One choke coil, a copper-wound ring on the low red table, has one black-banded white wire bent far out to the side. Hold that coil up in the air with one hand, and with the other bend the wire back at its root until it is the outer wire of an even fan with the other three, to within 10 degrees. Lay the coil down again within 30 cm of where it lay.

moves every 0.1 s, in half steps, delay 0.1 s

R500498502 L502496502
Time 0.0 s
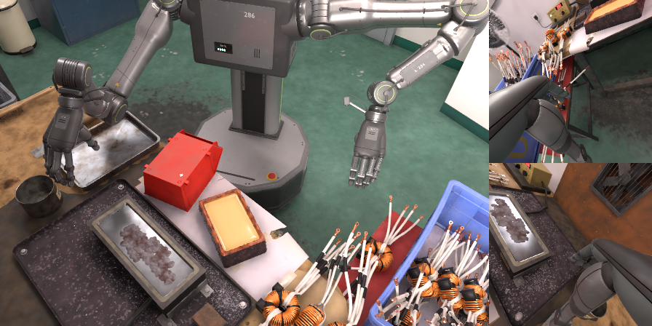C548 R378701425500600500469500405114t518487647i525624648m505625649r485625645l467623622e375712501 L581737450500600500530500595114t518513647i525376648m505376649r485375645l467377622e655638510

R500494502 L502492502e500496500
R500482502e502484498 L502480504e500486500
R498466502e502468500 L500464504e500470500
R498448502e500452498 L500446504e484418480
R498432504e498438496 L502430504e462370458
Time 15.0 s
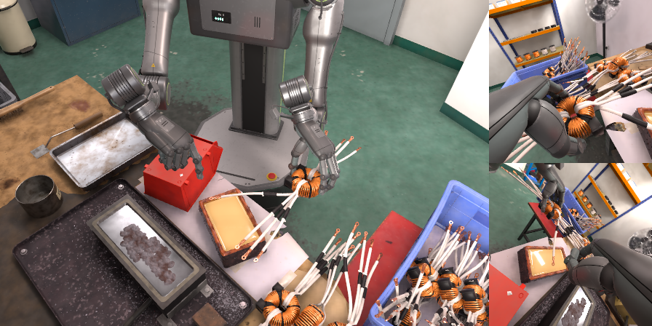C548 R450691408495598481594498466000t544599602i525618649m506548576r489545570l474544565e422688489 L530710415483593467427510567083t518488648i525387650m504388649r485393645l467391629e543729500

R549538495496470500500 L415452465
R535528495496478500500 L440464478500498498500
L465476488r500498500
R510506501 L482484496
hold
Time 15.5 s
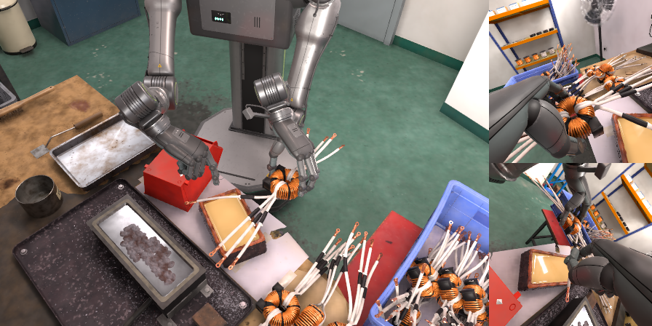C548 R457697407497597478598498481000t544599602i525618649m506548576r489545570l474544565e426689489 L518704410485594468426511566083t518489648i525387650m504388649r485394645l467391629e528724494

L498492502498500502500r500502500
hold
hold
R500506500 Lr500498500
R498518498502500502500
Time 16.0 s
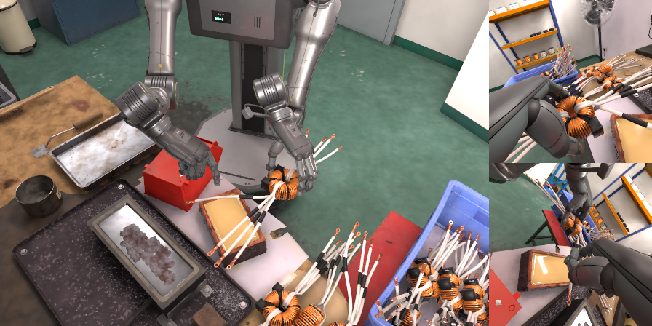C548 R457697407498597478598498481000t544599602i525618649m506548576r489545570l474544565e426689489 L518704410484593467426511566083t518488648i525387650m504388649r485395645l467391629e528724494

R498540496
R499556494504500504500 Lr500502500
R499558490502500502500
R498548484500502500500
R495530465499508494500 Lr500498500
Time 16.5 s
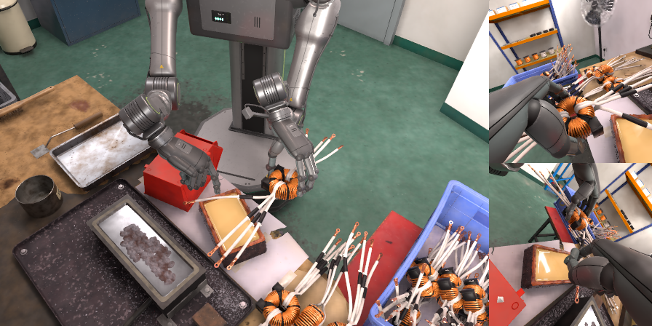C548 R457707405496598480598500481000t544599602i525618649m506548576r489545570l474544565e427691490 L518704410484593467426511566083t518489648i525387650m504388649r485396645l467391629e528724494

R495518445499514490500
R501510426499518486500
R508506416500520484500 Lr500502500
R519504411500522482500 L498494504500502500500t497467494r500504500
R529502414502524482500i497499501
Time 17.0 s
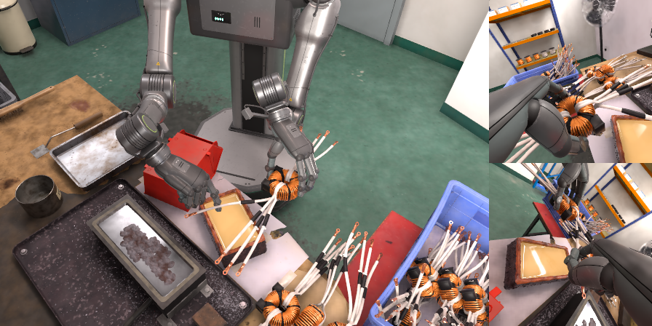C548 R458710391502598481595492471000t544599602i527619649m506548576r489545570l474544565e425683485 L518704410485593467425511565083t523488648i523386649m503389649r485395645l467391629e527724494

R536500423504522484500i496497501 Lt494467495m502513500r500498500
R538500438503520486500i494498501 L499492506
R535498453503516490500i495500500
R527498469501512492500i497504498 Lt494468494i502520501r500501500
R518496484500508496500i501506498
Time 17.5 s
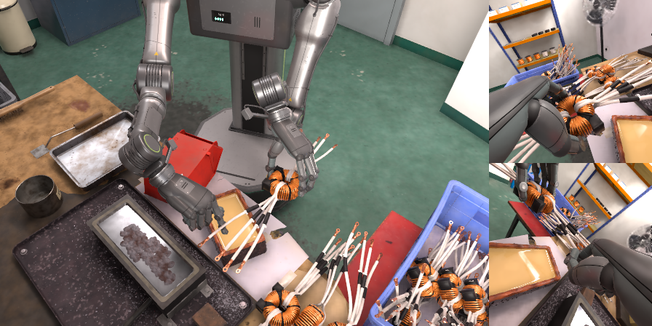C548 R465711379509598483590485460000t544598602i521615651m506548576r489545570l474544565e427669478 L518704410485593467425511565083t522488648i523386649m503388649r485394645l467391629e527724494

Ri505506498 Lt493468494m503514499r500503500
Ri508506498 Lt493468494i502520502r500499500
Ri508506498
Ri507507498
Ri502507498
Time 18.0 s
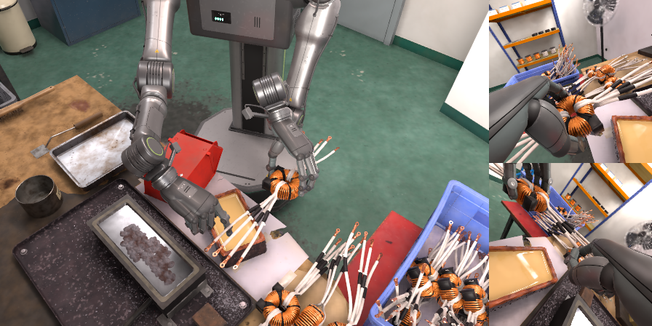C548 R466711378509598483589484458000t544598602i530619649m506548576r489545570l474544565e428668477 L518704410485593467425511565083t519487648i524385649m504387649r485394645l467391629e527724494

Ri496506499 Lt494469494m502515499r500501500
R495494512498498502500i492503499
R488494519498496504500i492499500
R475490534495492506500i492494501
R465486547495488508500i494492501
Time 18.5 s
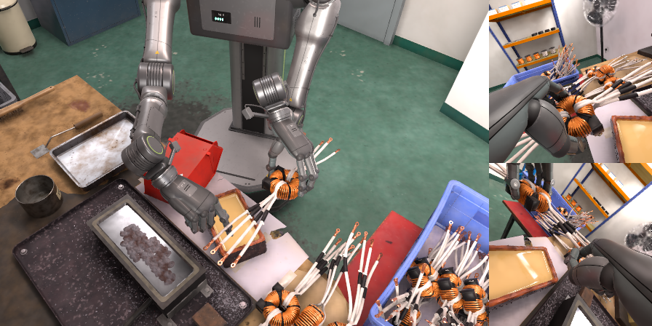C548 R465710379508598482590485460000t544598602i523619649m506548576r489545570l474544565e427671479 L518704410484593467425511565083t517488648i525386649m505387649r485395645l467391629e528724494

R465468547495488508500i497492501 Lr500499500
R472448541497490508500i502497501
R485430529i507504500 Lt502468495
R494420518502498502500i508509499 Lt505468495i499517501r500501500
R499428508i508513497 Lt507467495m500515499
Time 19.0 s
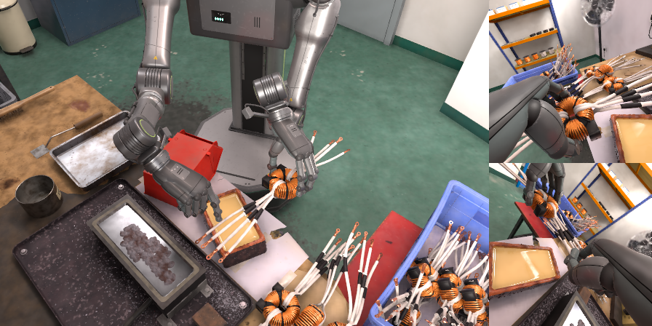C548 R461701385505598480593488465000t544598602i526616650m506548576r489545570l474544565e425676481 L518704410484593467426511566083t510488647i527388650m506387649r485394645l467391629e528724494

R500444504i502505498
Ri498499500 Lt508467495i498517501r500499500
R500482504i496496501
Ri497497501
R500494504 Lt506467495r500501500
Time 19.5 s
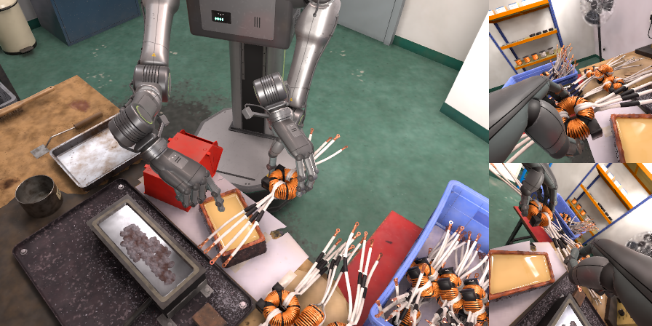C548 R461695386505598481593488465000t544598602i526620649m506548576r489545570l474544565e424672479 L518704410484593468426511567083t514489648i526387650m505388649r485394645l467391629e528724494

hold
Lt507466495m500514499
Lr500499500
hold
R495496506498502500500 L503496506
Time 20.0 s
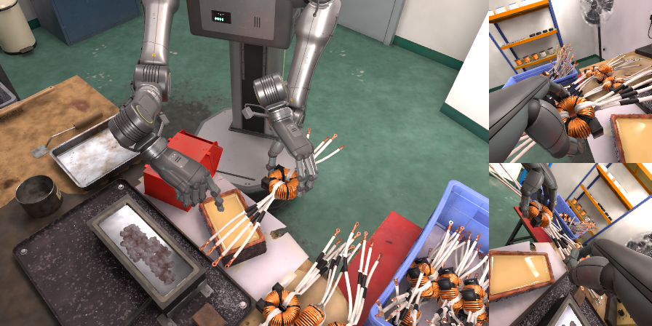C548 R461695386505598481593488465000t544598602i525619649m506548576r489545570l474544565e424672479 L518704410484593468426511567083t517489648i525387650m505388649r485394645l467391629e528724494

R489494509498504500500 L513502511498500502500
R478492516500510500500 L534512522496500504500i499518501r500502500
R465488525500514500500 L559524532495500508500
R455484532500520500500 L586534545495500512500
R448484537500522500500 L609542555495500514500r500498500
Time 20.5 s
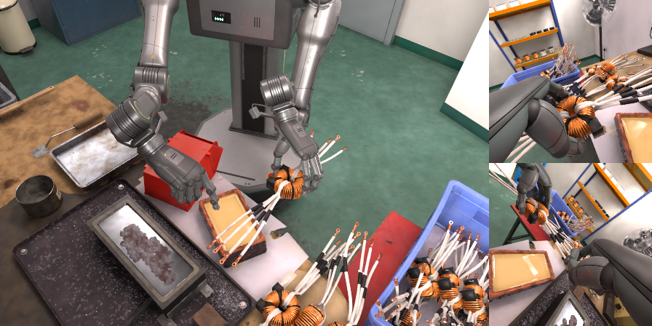C548 R457693388504598480590488459000t544598602i525619649m506548576r489545570l474544565e422677482 L525708413481592466426510566083t517489648i525387650m504388649r485396645l467391629e537728499

R446486539500524500500 L623546561496502516500
R448488537500524500500 L627546561498504516500
R450490535500522500500 L627542559500506516500i499518501r500501500
R453490531500520500500 L621540558503506514500r500503500
R457492530500518500500 L617538558505506515500
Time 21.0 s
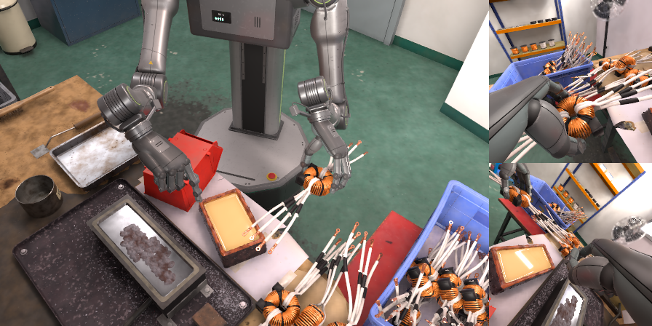C548 R447691394501598479583488446000t544598602i525619649m506548576r489545570l474544565e418685487 L548717424471589465427503568083t517489648i525387650m504388649r485395645l467391629e581730511

R459492528500518500500 L613536558505506513500t505466495r500499500
R461496528500516500500 L613536558505506513500
R461496528500516500500 L615538560507508513500
R459496528500518500500 L616542564507510511500
R455496528500520500500 L616550568507510509500r500501500
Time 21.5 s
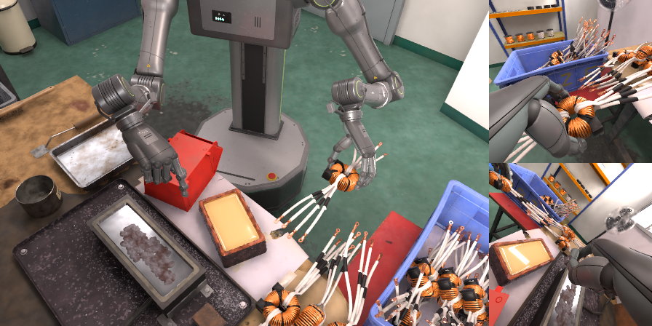C548 R439691399499598479576487437000t544598602i525619649m506548576r489545570l474544565e414690491 L570726434462588470430495571083t518488648i525387650m504388649r485394645l467391629e626709529

R453496529500520500500 L613558574508512505500
R449498531502522500500 L607570575506514499500
R443498530502522500500 L595584574505514488500
R441496528502524500500 L579596556504512480500t503467494r500499500
R441496526504522500500 L562604522501508474500
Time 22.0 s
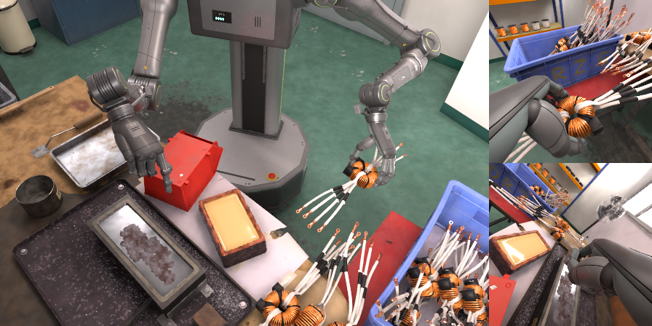C548 R430690405496598480567488426000t544598602i525619649m506548576r489545570l474544565e409695495 L589741448462590477437493577083t518488648i525387650m504388649r485395645l467391629e646687549

R445496523504522500500 L552600479501500474500
R450496521504518500500 L551590437498492476500
R458496518504516500500 L550576404500486480500r500501500
R464494517502514500500 L550566386500482484500
R469492513502512500500 L548560380499482488500
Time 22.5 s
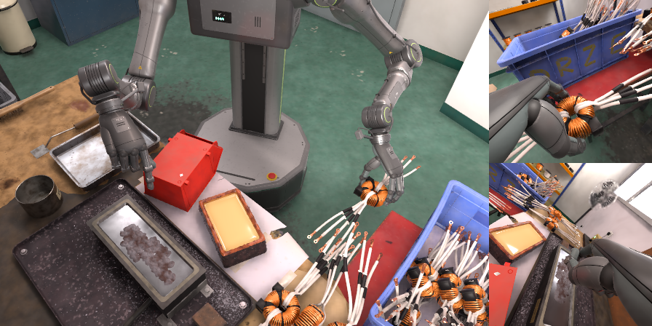C548 R420690408494598483557489418000t544598602i525619649m506548576r489545570l474544565e403696497 L600760437476594477433501575083t518488648i525387650m504388649r485395645l467391629e634703547

R475494512502510500500 L546558380499480492500
R477494510502508500500 L541556394498484496500t503467495r500498500
R483494508 L533550415498486496500
R487496509500504500500 L522542442
L512532465498494498500r500503500
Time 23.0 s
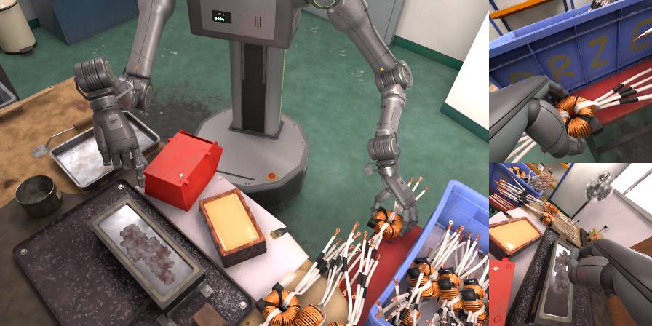C548 R416689410493598484553490416000t544598602i525619649m506548576r489545570l474544565e401696498 L608772418481595475427503568083t518488648i525387650m504388649r485393645l467391629e624711532

L506520480
hold
Lr500497500
R498498502
hold
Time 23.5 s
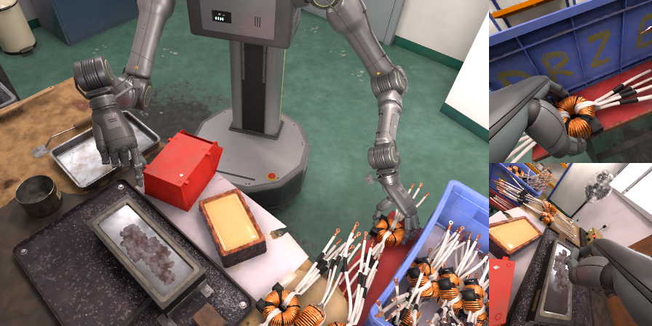C548 R416689410493598484552490415000t544598602i525619649m506548576r489545570l474544565e401696499 L609775415482595474426505567083t518489648i525387650m504388649r485394645l467391629e622713530

Lt503466495r500503500
hold
L500494502
Lr500497500
hold
